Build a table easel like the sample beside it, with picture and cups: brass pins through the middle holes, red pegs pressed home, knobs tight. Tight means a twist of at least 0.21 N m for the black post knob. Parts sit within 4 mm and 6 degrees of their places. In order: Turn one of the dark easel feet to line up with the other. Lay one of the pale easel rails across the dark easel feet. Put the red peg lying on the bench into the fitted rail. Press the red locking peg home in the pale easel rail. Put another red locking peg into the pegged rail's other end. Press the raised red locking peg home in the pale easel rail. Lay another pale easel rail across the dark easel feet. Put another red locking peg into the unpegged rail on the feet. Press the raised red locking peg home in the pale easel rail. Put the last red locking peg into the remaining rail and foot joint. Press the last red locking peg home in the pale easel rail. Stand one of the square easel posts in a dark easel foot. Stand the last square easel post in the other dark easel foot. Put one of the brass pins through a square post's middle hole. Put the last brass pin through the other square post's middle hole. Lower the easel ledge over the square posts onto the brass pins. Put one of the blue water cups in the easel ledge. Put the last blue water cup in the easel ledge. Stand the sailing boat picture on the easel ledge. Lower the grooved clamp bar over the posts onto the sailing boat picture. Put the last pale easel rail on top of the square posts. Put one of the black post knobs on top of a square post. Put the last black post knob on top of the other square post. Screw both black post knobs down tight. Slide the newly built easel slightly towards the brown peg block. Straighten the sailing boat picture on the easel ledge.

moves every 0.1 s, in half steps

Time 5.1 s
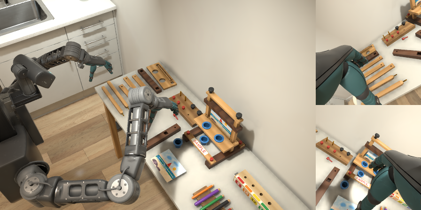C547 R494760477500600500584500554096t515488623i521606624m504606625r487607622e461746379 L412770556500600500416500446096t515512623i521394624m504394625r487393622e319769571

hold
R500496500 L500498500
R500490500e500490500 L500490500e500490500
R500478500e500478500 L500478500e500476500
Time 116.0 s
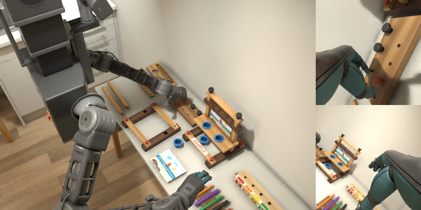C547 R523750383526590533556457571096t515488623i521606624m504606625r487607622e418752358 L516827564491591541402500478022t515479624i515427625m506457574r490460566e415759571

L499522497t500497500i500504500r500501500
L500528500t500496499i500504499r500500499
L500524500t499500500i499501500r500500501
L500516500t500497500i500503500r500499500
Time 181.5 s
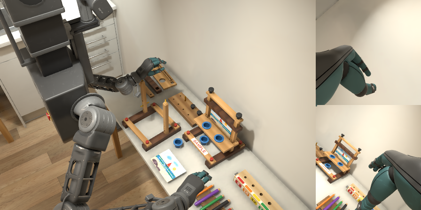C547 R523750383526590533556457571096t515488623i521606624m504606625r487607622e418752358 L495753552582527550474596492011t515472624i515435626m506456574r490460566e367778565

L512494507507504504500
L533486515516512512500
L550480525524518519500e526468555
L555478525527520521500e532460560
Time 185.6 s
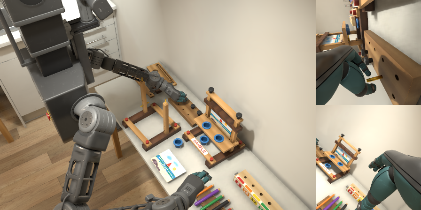C547 R523750383526590533556457571096t515488623i521606624m504606625r487607622e418752358 L525830571578554533462500592011t515472624i515435626m506456574r490460566e400761580

hold
Lt499495500i500506500
Lt500496500i500506500
Lt500496500i500506500
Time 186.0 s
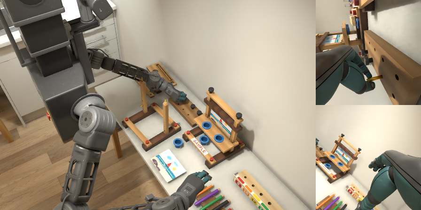C547 R523750383526590533556457571096t515488623i521606624m504606625r487607622e418752358 L525830571578554533462500592001t515465624i516443626m506456574r490460566e400761580

Lt500495500i501506500
Lt500499500i501503500
Lt500496498i501506497m500500499r500500499
Lt501492497i501510496m500500497r500500497
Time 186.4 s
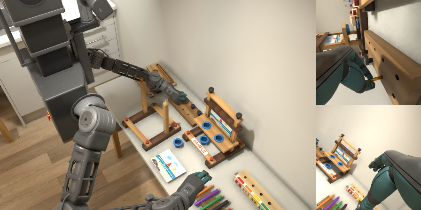C547 R523750383526590533556457571096t515488623i521606624m504606625r487607622e418752358 L525830571578554533462500592000t515465625i516446626m506456574r490460565e400761580

Lt501491497i501508496
L500498500t501490497i501508497m500500497r500500497
L500488500m501500497r500500497
L500474500m501500497
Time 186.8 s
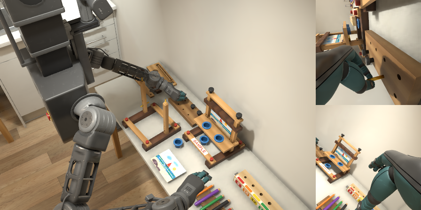C547 R523750383526590533556457571096t515488623i521606624m504606625r487607622e418752358 L525828570578554533461500592000t515464624i516446626m506456570r490459561e400760581

L502452501t501491498m500500497r500500497
L502432501503502499500
L502412501506508501500m500500497r500499497
L500400500510512503500
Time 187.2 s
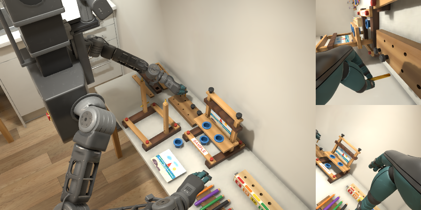C547 R523750383526590533556457571096t515488623i521606624m504606625r487607622e418752358 L525813570579553532465497593000t515464624i516445626m506456566r490459558e401748591

L502390501515514506500m500500497
L500388500518518506500m500499498r500499499
L499384502518518506500
L496388500518520508500e510374515
